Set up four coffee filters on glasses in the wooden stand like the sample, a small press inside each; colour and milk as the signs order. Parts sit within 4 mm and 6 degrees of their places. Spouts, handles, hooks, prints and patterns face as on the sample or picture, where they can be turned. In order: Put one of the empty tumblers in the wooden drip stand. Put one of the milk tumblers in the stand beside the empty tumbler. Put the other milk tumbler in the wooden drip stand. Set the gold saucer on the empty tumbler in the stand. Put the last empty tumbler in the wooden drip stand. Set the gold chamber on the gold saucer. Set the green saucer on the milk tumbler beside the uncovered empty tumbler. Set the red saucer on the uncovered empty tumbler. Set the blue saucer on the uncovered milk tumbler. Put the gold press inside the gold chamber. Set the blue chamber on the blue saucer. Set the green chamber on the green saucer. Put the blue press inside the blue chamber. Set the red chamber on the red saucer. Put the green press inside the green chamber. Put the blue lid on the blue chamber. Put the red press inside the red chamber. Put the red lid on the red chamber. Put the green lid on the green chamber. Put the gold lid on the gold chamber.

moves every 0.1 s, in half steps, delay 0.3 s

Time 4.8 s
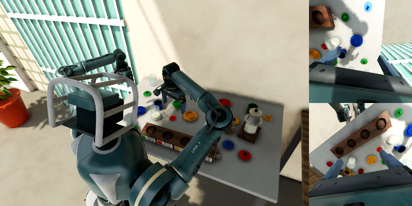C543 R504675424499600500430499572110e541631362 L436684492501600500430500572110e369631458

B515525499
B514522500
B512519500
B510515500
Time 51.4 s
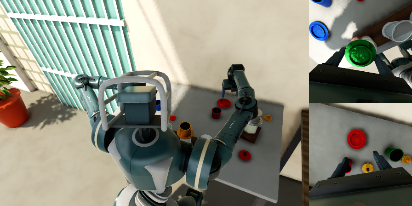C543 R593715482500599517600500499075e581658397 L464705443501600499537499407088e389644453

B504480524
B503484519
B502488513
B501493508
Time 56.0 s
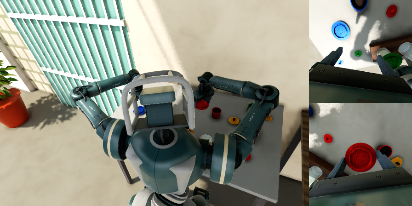C543 R546712463493598516593501537088e599647399 L455705468500600498559498419103e388650435

R410490437498484502500 L478552548502496500500
R410494437498484502500 L481556542502496500500
R410498437500484500500 L484558537502496500500e513514514
R408500439500484500500 L485556533500496500500e512510512
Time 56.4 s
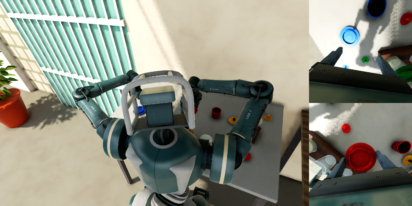C543 R527708450492599515588500547088e593642403 L450713480501600499562499422103e389653437

R414506440500486500500 L488550526
R422508447498488500500 L491544520
R442510459498490500500 L494532513502498500500
R461508472500492502500 L495522509
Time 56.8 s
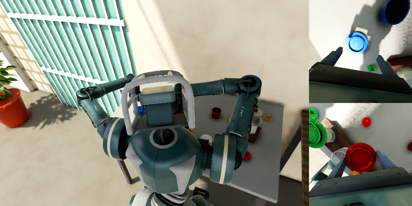C543 R505707435490599514581500558088e582638408 L445726489501600499565499424103e392657439

R481504485
hold
R498500500
hold
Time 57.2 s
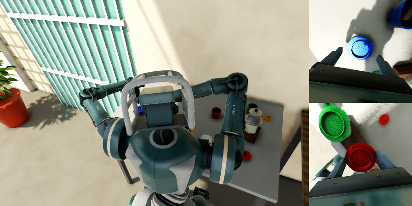C543 R493709427489599512577501564088e572637412 L444733492501600500565499424103e393659441

L500500500
hold
hold
L498502500
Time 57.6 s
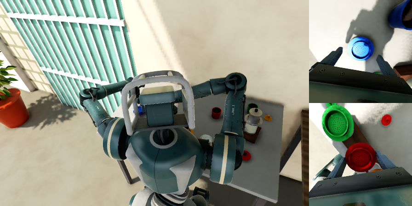C543 R491709426488599512576501564088e571637412 L444734493501600500565499424103e393659441

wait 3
R500508500 L502512500
R500516502 L502524500
R500520500 L502532500
R500518500 L502532500
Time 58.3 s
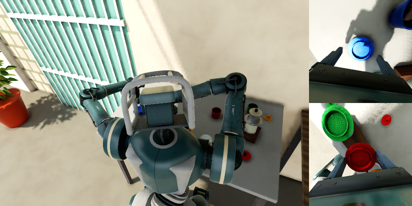C543 R491709426488599512576501564088e571637412 L444734493501600500566499424103e393659441

R500516500 L500524498
R500512500 L500518500
R500506500
hold
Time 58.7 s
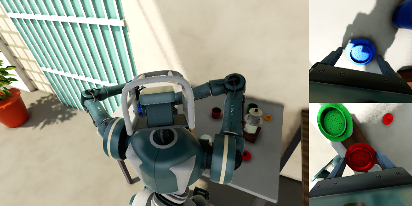C543 R491713426488599512576501564088e570639413 L444741493501600500566499424103e394662442

hold
R500502498500500500510 L500500500500498500479
R500502498500500500509
L500500500500500500500
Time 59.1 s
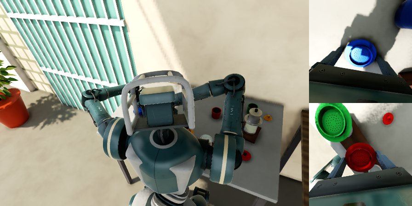C543 R491714426488599513576501564088e570639414 L444742493501600500566499424103e394662442

R500500500
hold
hold
R500490500 L500492498500500500493
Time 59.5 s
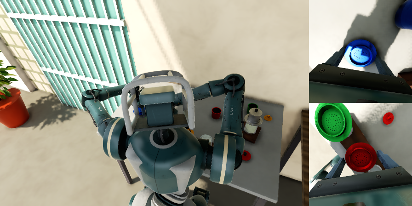C543 R491714426489599513576501564097e570639414 L444742493501600500566499425088e394662442

R500474500 L503480495
R511462506 L514462487500500500504
R531460515500502498500 L530450474500502500500
R557466525498504498500 L544442462
R581474535498506498500e567496468 L553438452500502500500e504468497
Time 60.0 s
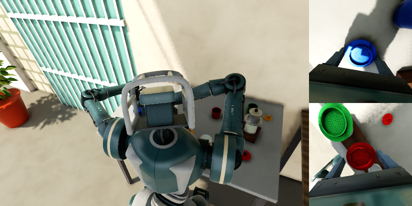C543 R492711426488598513576501565097e570639413 L445740492501600500566499425088e394662442

R596480540498508498500e577500462 L558438447500504500500
R603484541497508496500 L559440445498504500500
R604488539497508496500 L561442445498504500500
R606492536497508496500 L561444443
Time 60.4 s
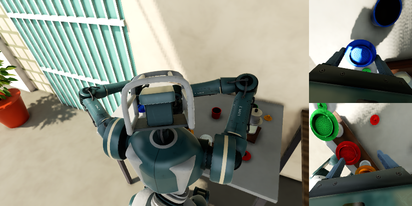C543 R502705431489599512578501563097e580637408 L452729485501600500565499424088e394657441

R607494534498508498500 L563444440500504500500
R607494534496508499500 L563446442
R607496532495508497500 L563448442498504498500
R607498530497508496500 L565452440498504498500e542464511
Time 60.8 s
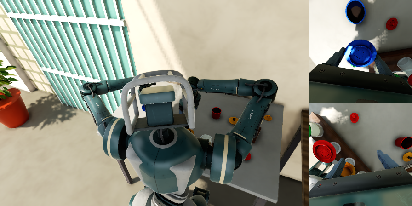C543 R524702439492599511581501558097e595639399 L465717473501600500563499422088e397651442

R608498528497508496500 L567452440500504500500e548458510
R610500525498508498500 L567454440500504500500e554460509
R610502524498508498500e530510462 L567456440498504500500e556462508
R609504522497508496500 L566458438498504500500
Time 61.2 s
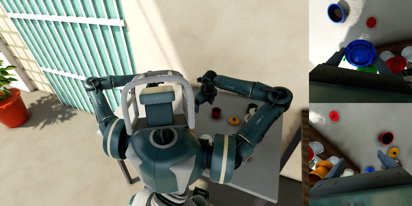C543 R549701446494599508585501553097e606643390 L480705459501600500560499420088e405644444

R609504520497508496500 L568460437500504500500
R611510517497508496500 L570464437500504498500
R610510515498508498500 L572468437500504498500
R610512513498508498500 L572472435
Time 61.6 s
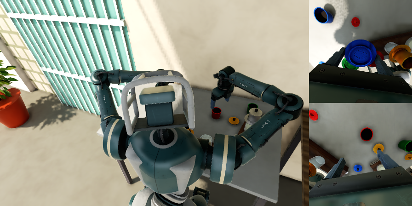C543 R572702450495600507588501548097e612646383 L493695446501600499558499418088e417636446

R610516511498508498500 L572478433500504500500e581468490
R609520509497508496500 L572484433498504500500e583472486
R609522507497508496500 L573490432498504500500e584478483
R608526503498508498500 L574498434500504500500
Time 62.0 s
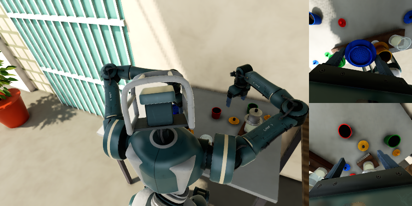C543 R595704453497600505590501543097e616650378 L508689432501600500556499417088e432629446

R608532501498508498500 L574510434500504498500
R606540502498508498500 L572522435500504498500
R600546501497506496500 L567538440500504498500
R595556500497506496500 L561552445500504500500
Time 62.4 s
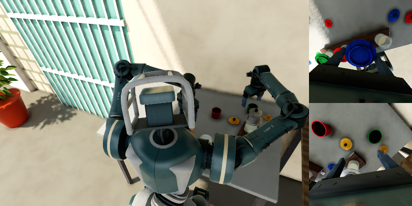C543 R615708454498600503592501538097e617653377 L521687420500600499554499416088e450624442

R583564498498506498500 L553562452500504500500
R567572499 L540568463
R547568500500504498500 L528562475
R526556499 L516546485
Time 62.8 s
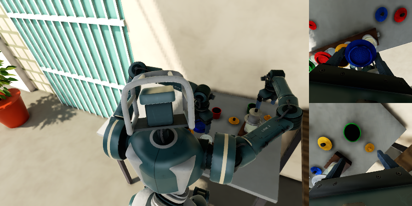C543 R639720454499600501594501533097e616659381 L537696405500600499551499414088e468626437

R510534500 L509528492
R502514500
R500502502
hold
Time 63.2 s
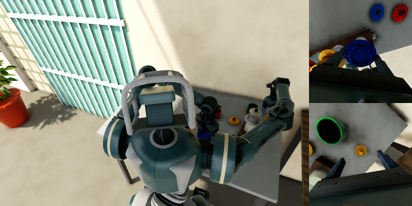C543 R647731453499600500595500531097e614667387 L542707401500600499550499414088e478631435

hold
R500510500500500500460 L500508498498502500500
R500520500500500500460 L500514498498504500500
R500528500500500500460 L502520498
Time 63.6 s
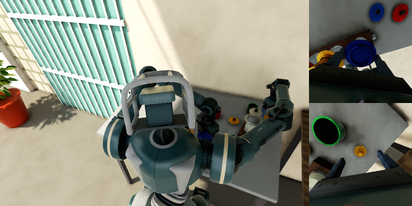C543 R647733453500600500595500531097e614668387 L542708400501600499551499414088e479632435

R500526500500500500460 L500520498
R500522500500500500460 L500516500
R500514502500500500460 L500512500
R500506500500500500464
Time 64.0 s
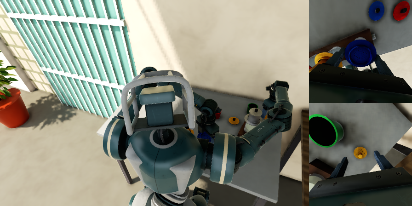C543 R647737453500600500595500531075e613669387 L542711400500600498549498413088e479633435

R500502500 L500502500
hold
hold
hold
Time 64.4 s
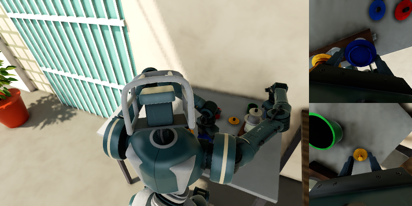C543 R647740453500600500595500531039e613671388 L542713400500600498549498413088e480634435

hold
R500500500500500500483 L500502500500500500510
L500502500500500500509
hold
hold
